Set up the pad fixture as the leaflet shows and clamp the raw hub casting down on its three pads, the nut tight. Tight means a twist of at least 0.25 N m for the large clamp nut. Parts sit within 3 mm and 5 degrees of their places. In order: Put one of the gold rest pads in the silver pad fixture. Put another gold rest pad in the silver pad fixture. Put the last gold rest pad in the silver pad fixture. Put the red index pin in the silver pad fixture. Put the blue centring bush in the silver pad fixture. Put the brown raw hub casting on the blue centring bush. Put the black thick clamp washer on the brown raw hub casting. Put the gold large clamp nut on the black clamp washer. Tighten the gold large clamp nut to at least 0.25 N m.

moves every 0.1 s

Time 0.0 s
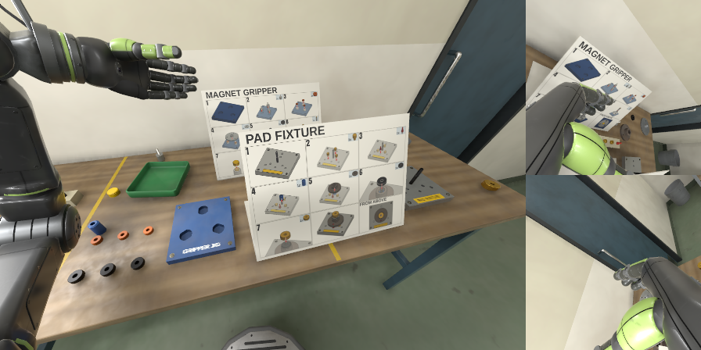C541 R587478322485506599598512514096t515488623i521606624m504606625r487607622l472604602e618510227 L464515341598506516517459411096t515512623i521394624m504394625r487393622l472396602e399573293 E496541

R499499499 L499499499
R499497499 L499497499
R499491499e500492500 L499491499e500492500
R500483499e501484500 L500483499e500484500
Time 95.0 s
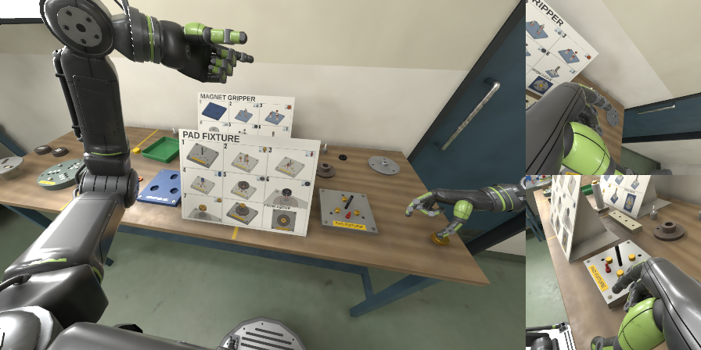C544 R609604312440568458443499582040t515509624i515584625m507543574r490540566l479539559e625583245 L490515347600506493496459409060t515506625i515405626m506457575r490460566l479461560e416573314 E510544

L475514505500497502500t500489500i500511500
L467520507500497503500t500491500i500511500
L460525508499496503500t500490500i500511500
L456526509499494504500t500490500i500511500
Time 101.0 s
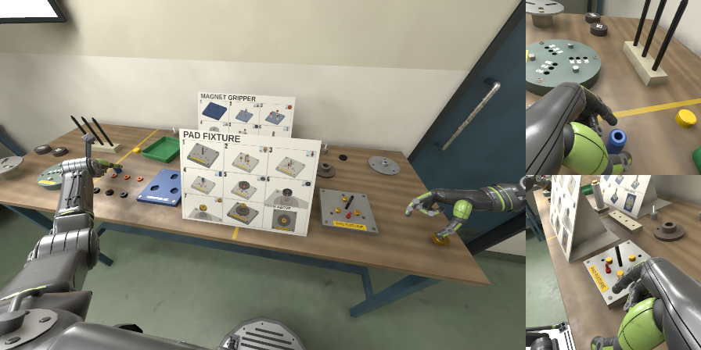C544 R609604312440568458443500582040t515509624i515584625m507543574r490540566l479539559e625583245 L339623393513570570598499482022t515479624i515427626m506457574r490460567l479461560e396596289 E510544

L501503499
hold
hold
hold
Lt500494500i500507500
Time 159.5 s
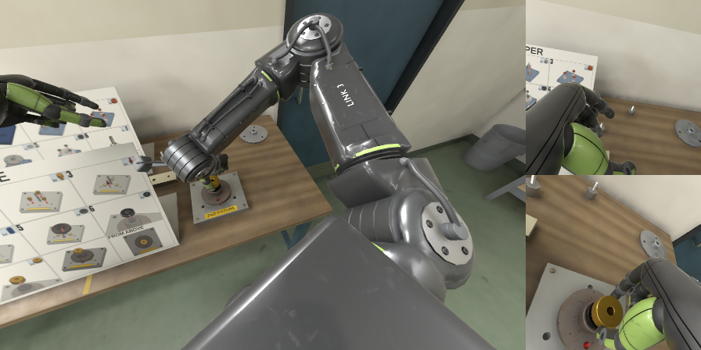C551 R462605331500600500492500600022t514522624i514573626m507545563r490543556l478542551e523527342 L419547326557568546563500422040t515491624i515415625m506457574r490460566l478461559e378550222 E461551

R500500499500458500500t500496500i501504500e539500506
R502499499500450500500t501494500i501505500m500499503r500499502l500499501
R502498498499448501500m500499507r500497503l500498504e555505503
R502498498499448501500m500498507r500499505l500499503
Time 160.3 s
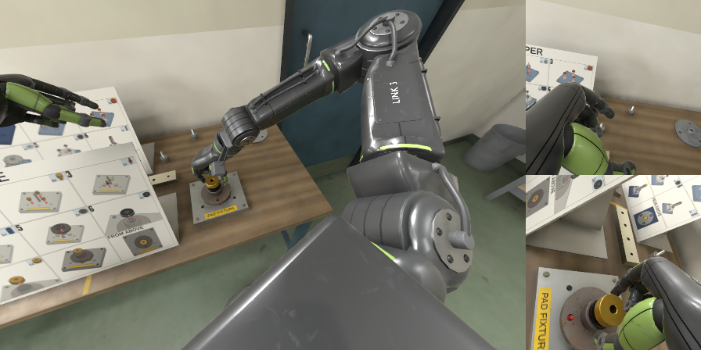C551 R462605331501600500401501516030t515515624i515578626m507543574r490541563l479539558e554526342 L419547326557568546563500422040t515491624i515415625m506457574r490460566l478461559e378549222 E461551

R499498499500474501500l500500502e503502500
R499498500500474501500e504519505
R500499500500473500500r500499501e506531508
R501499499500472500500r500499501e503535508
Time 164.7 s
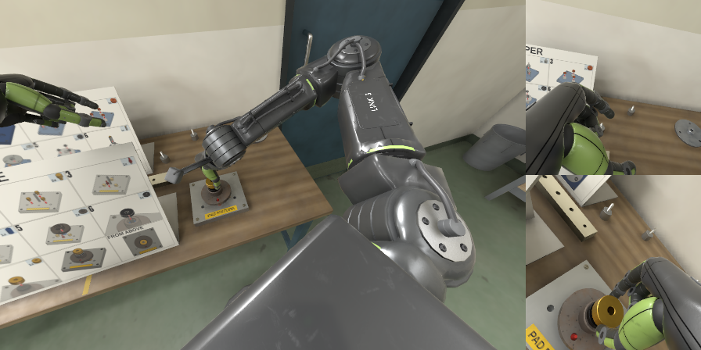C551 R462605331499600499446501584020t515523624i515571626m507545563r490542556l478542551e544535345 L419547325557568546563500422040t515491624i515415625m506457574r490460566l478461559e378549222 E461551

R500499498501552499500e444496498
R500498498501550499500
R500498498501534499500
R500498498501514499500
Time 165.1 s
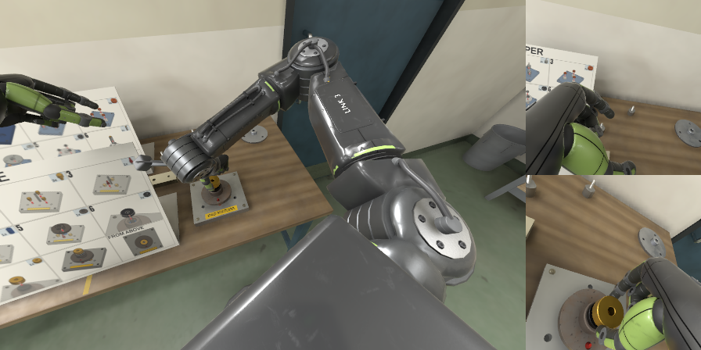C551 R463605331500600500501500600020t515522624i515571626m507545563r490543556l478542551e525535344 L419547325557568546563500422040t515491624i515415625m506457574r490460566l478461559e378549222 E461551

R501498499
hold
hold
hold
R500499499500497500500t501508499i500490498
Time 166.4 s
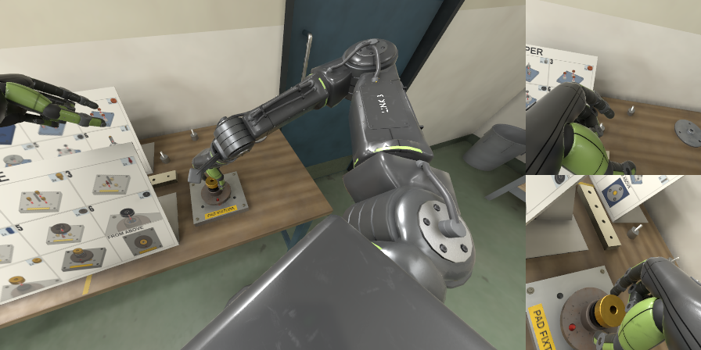C551 R462605330501600500411501545031t515515624i516579626m507544569r490541560l478540555e553535344 L419547325557568546563500422040t515491624i515415625m506457574r490460566l478461559e377549222 E461551

R500498499499465501500i499499500l501498503e515493496
R500499499499468501500r500499504l501499503
R500499500500469501500
R500499501500470500500m499500501r500500501e501516503
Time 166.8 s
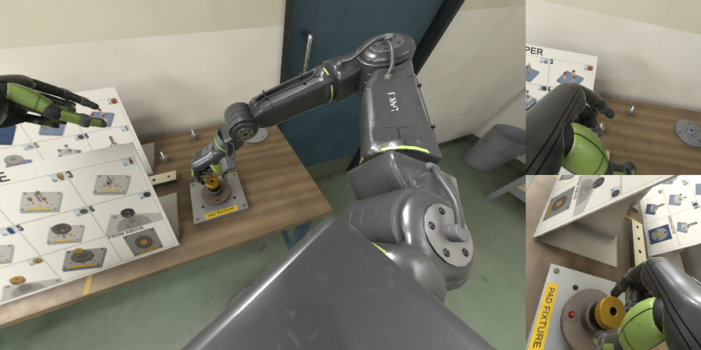C551 R462606331500600500400500497030t515515624i515578626m507544573r490540565l479538558e557534343 L419547326557568546563500422040t515491624i515415625m506457574r490460566l478461559e378549222 E461551

R500498500500470501500l500501501e500529505
R500499499500467501500m500500501e496534506
R501499499501461500500e485533507
R501499499500455500500
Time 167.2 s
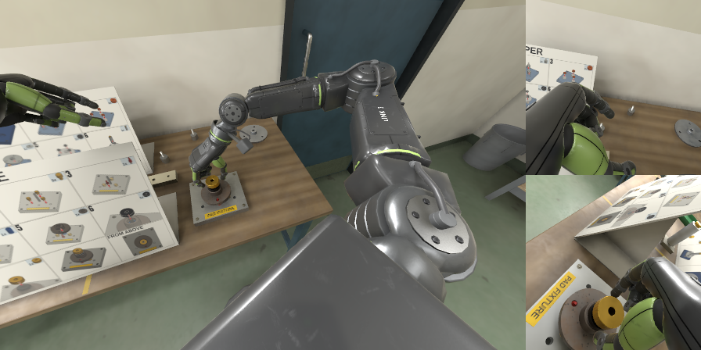C551 R462606331501600501414501448030t515515624i515578626m506544574r490540566l479539559e555548346 L419547325557568546563500422040t515491624i515415625m506457574r490460566l478461559e377549222 E461551

R500500499500452500500
R499501498500449500500e457509504
R499498498500448500500
R500498499500448500500
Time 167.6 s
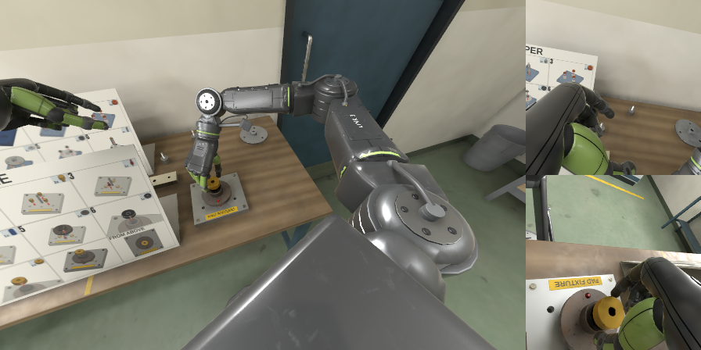C551 R462607330500600500473500404030t515515624i515578626m506544575r490540566l479539559e539553347 L419548325557568546563500422040t515491624i515415625m506457574r490460566l478461559e378550221 E461551

R501499499501448500500
R501499500501452500500e455491493 Le501501501
R500499500501470499500
hold
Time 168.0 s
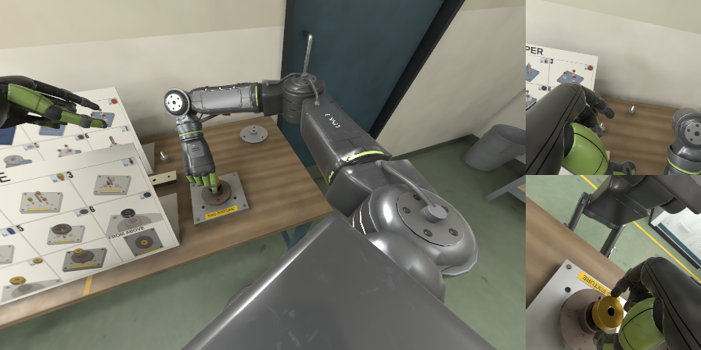C551 R462606330500600499536499407030t515515624i515578626m506544575r490540566l479539559e522551345 L419547325557568546563500422040t515491624i515415625m506457574r490460566l478461559e378549221 E461551

hold
R502499500501500500500
Rt500505500i500494500
R501500500500501500500
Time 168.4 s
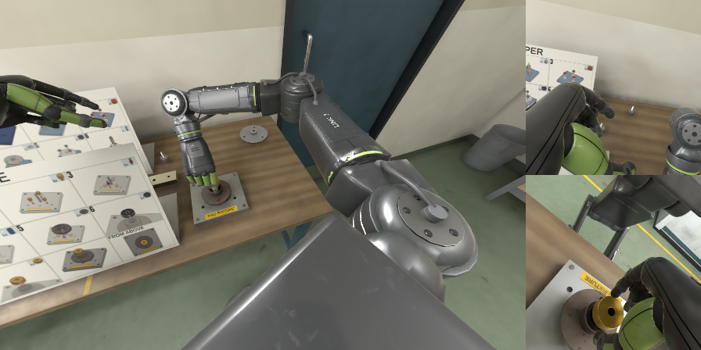C551 R462605331500600500537500407029t515516624i515577626m506544575r490540566l479539559e522550345 L419547325557568546563500422040t515491624i515415625m506457574r490460566l478461559e378549221 E461551

R501501500500503500500t500505500i500494500
R501501499500504500500t500504500
R501499499500504501500t500504500i500499500
R501499500500505500500t500501500i500497499
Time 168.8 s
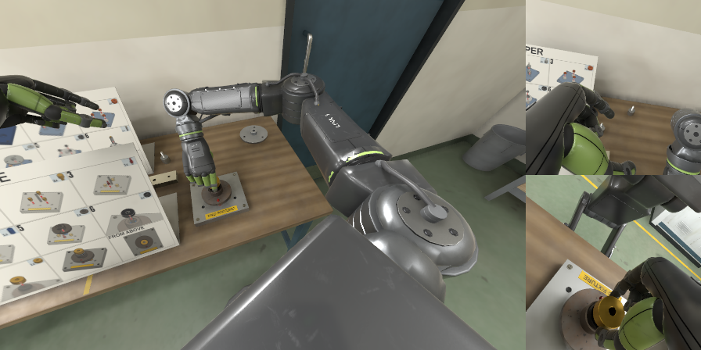C551 R462606331500600500533500405023t515520625i515573626m507544575r490540566l479539559e523551345 L419547325557568546563500422040t515491624i515415625m506457574r490460566l478461559e378549221 E461551

R501499500501509500500t501506499i501491498m500500499r500500499
R501499499501525500500t502511498i502485497m500500497r500500497l500500497e520499504 Le500501500
R501499499500542500500t502513497i502483496l501500497
R501499500500549501500m500500497r500500497e543498504 Le500500500
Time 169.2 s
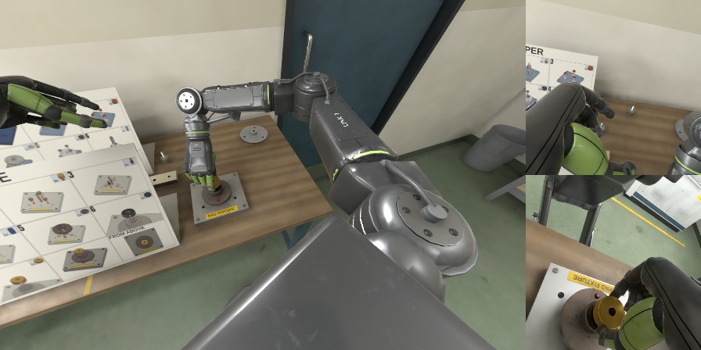C551 R463606331501600501497501400020t515522624i515571625m507544572r490540563l479539557e532551347 L419547325557568546563500422040t515491624i515415625m506457574r490460566l478461559e378549222 E461551

R502499500500551501500t501514497m500500497r500500497l501501498
R502498500500552501500t502514497m500500497l500500498
R501498500500551500500m500500497r500500497l500500498e540490496
R501498499500546501500m500500497r500500497l500500498
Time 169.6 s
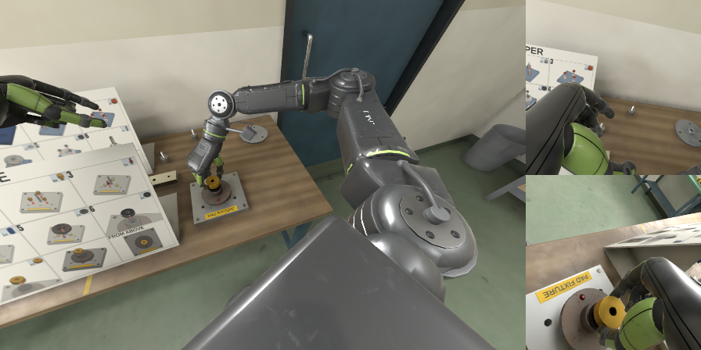C551 R462606331501600500429501430020t514522624i515571625m507544569r491540560l479540555e550548346 L419547325557568546563500422040t515491624i515415625m506457574r490460566l478461559e378549221 E461551

R501498499500542501500e524481494
R501498499500538501500m500500497r499501498l500501498
R501498499500535500500
R502498499500533500500m500500497e505485497
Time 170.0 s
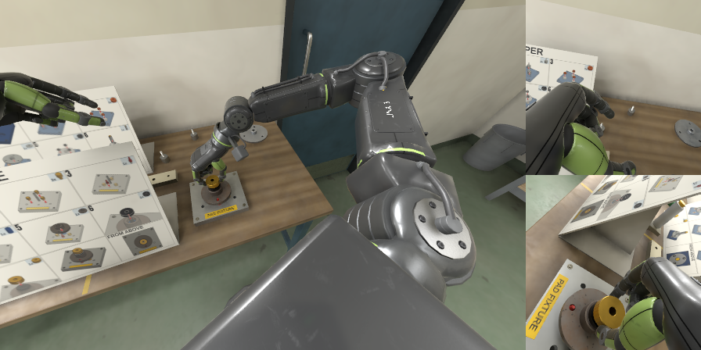C551 R462605331500600500402500480020t514522624i515571625m507544565r490540558l479540552e558540344 L419546325557568546563500422040t515491624i515415625m506457574r490460566l478461559e378548222 E461551

R502498499500532500500m500501498r500501499l500501499e500486498
R502499498500533500500
R502499498501534500500
R501498499501536500500t503512498r500501499e483499503
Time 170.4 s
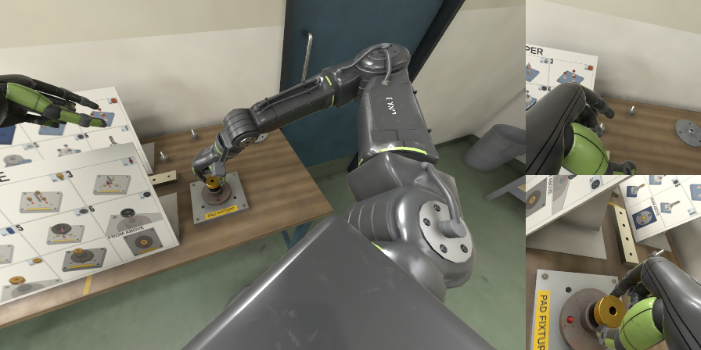C551 R463606331500600500404500529020t514523624i515572625m507545563r490541557l478541551e557538344 L419547325557568546563500422040t515491624i515415625m506457574r490460566l478461559e378549221 E461551

R501498499500541499500
R501498499500546499500
R501499499501550500500e451494503
R501499499501551500500
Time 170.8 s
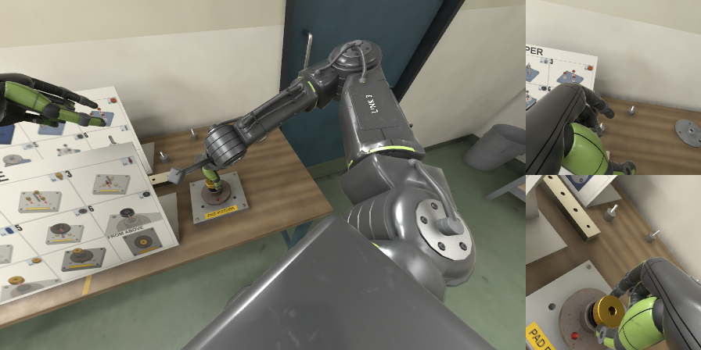C551 R462606331499600499443500582020t516523624i515572625m507545563r490542556l478542551e542536345 L419546325557568546563500422040t515491624i515415625m506457574r490460566l478461559e378548221 E461551

R501499499501551499500
R501499499501546499500e451501494
R501498499501527499500
R501498499501509499500
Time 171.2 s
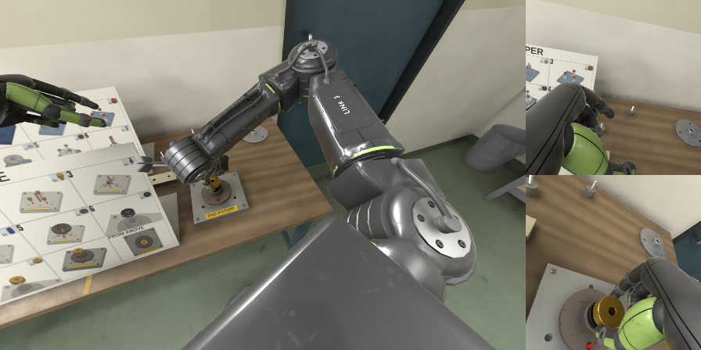C551 R463606331499600500498500600020t516523624i515571625m507545563r490542556l478541551e525536344 L419547325557568546563500422040t515491624i515415625m506457574r490460566l478461559e378548221 E461551

hold
hold
R501498499500498500500t501509498i501489498r500501500
R501499499500493500500t500503500i500497500
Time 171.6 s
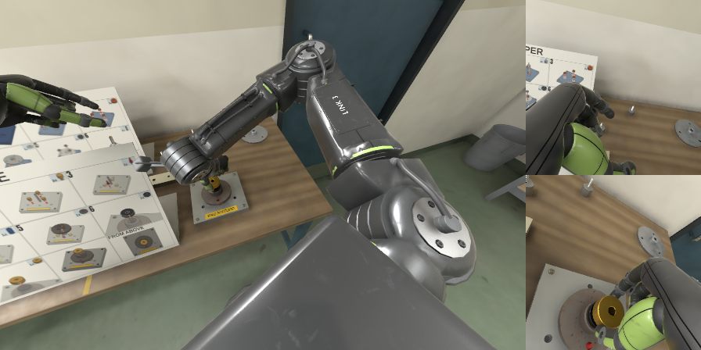C551 R462606331500600500501500600020t516522624i515571625m507545563r490542556l478541551e524536344 L419547325557568546563500422040t515491624i515415625m506457574r490460566l478461559e378549221 E461551

R501499499500476500500t500499500i500501500r500499500
R501499499500458500500t499497500i500503500r500499500
R502499499500450500500t499494500i500505500m500500501e552500504
R502499499500449500500t499494500i501505500m500499505r500498503l500499504
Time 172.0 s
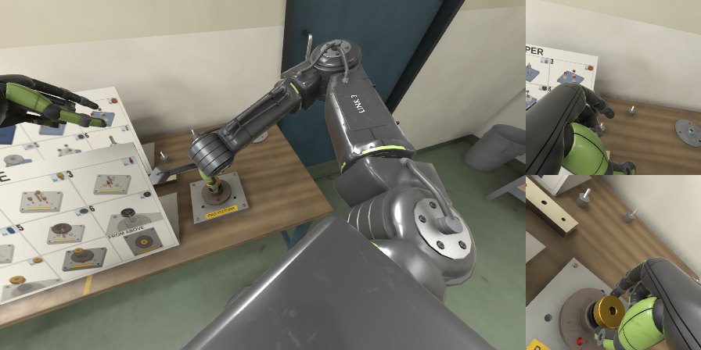C551 R462606331501600500450500587026t516519625i515575625m507545563r490541556l478541551e539536346 L419547325557568546563500422040t515491624i515415625m506457574r490460566l478461559e378549221 E461551

R501498498499451501500t499496500i500503500m500498507r500499506l500499503
R501499499499453501500m500499507r500499505l500498506e540500495
R501499500500458501500m500500506
R500498499500464501500r500500502l501499504e515492495
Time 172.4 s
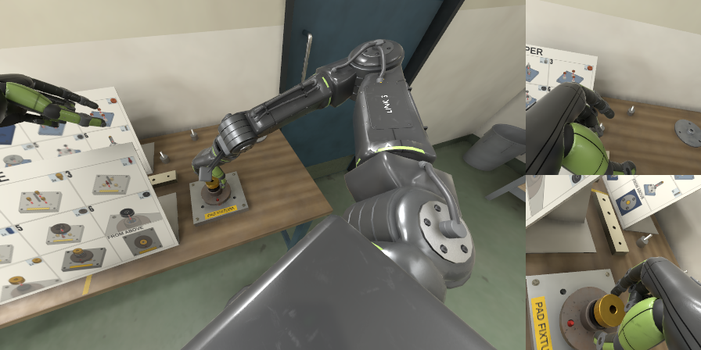C551 R462606331501600501406501534030t515515625i515578625m507543571r490540562l478539557e555536344 L419547325557568546563500422040t515491624i515415625m506457574r490460566l478461559e377548221 E461551

R500499499499468500500r500500502
R500499500499469500500m500500501r500500502
R500499500500469501500r500500502l500500501e501510502
R500499500500469501500r500500502e501525505
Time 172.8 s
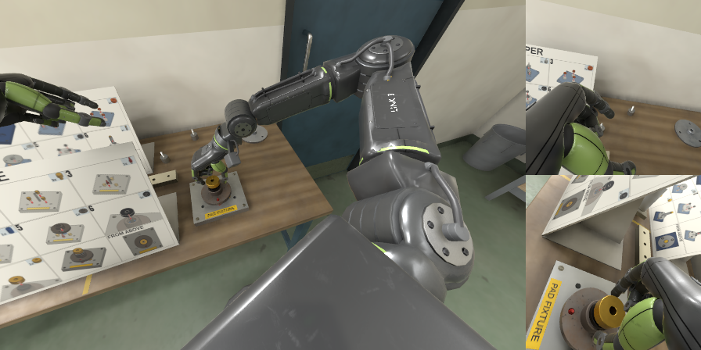C551 R462606331501600500401501487030t515515625i515578625m507543574r490540564l479539559e557536344 L419546326557568546563500422040t515491624i515415625m506457574r490460566l478461559e378548222 E461551

R500499499500467501500e496534506
R500499499500462500500e488537507
R501499499500457500500 Le500503501
R500499499500453500500
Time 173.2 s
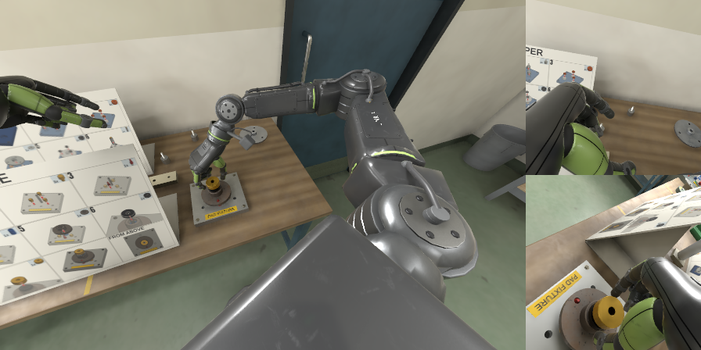C551 R462606331500600500423500436030t515515625i515578625m507543574r490540566l479539560e552550346 L419547325557568546563501422040t515491624i515415625m506457574r490460566l478461559e377549221 E461551

R500500498500450500500e459509505
R499498499500449501500
R500499499500449500500e452501500
R501499499501449500500
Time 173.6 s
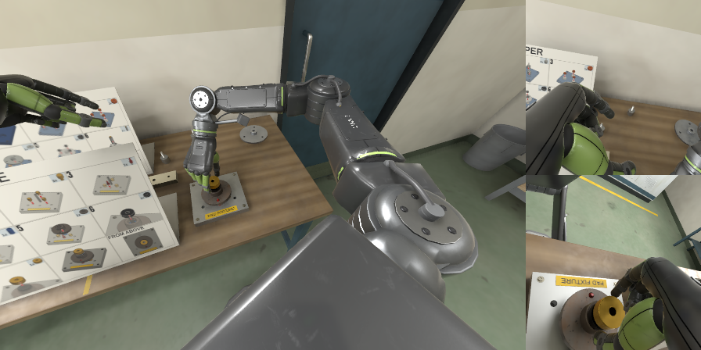C551 R463606331500600499488499401030t515515625i515578625m507543574r490540566l479539560e535553347 L419547325557568546563500422040t515491624i515415625m506457574r490460566l478461559e378549222 E461551

R500498500501452500500e455493494 Le500501500
R500499500501470499500
R500499500502489499500
hold
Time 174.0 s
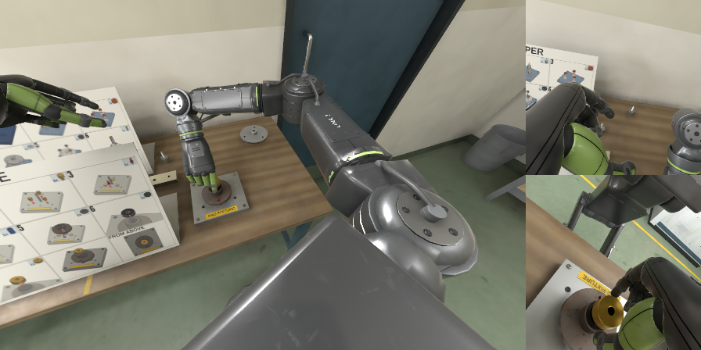C551 R462606331500600499533500406030t515515625i515578625m507543574r490540566l479539560e523551345 L419547325557568546563500422040t515491624i515415625m506457574r490460566l478461559e378549222 E461551

hold
hold
R501499499
R501499499500501500500t500505500i500495500
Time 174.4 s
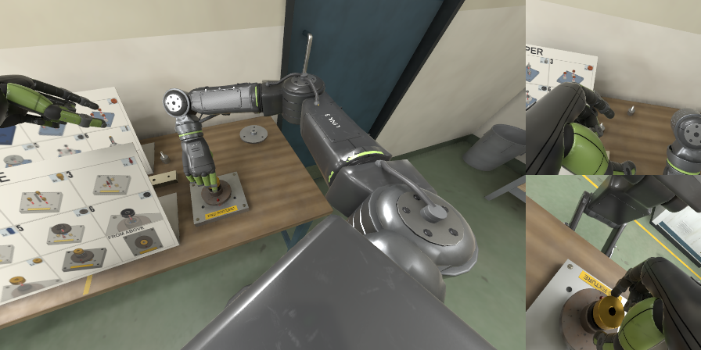C551 R462606331500600500533500406030t515515625i515578625m507543574r490540566l479539560e523551345 L419547325557568546563500422040t515491624i515415625m506457574r490460566l478461559e378549222 E461551

R501499499500503500500
R500499499500503500500t500505500i500495500
R501499499500503500500t500505500i500494500
R501499499500505500500t500504500i500497500
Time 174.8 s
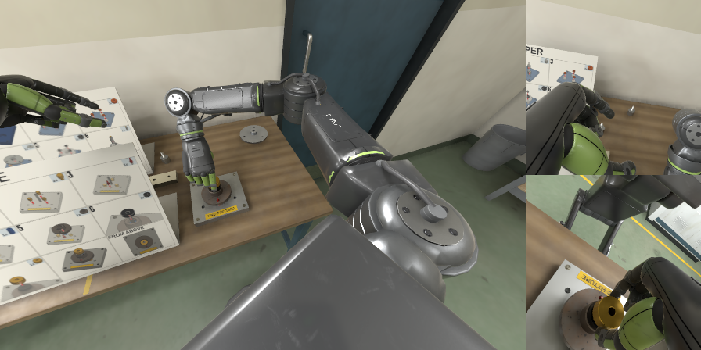C551 R462606331500600500528500404023t515520625i515573626m507543574r490540566l479539560e524551345 L419547325557568546563500422040t515491624i515415625m506457574r490460566l478461559e378549222 E461551

R501499499500506500500t500502499
R500499499500516500500t501507498i501492498m500500499r500500499l500500499
R501499499501534501500t502513497i502487497m500500497r500500497l501500497e528500504
R502499499501546501500t502515497i502485496
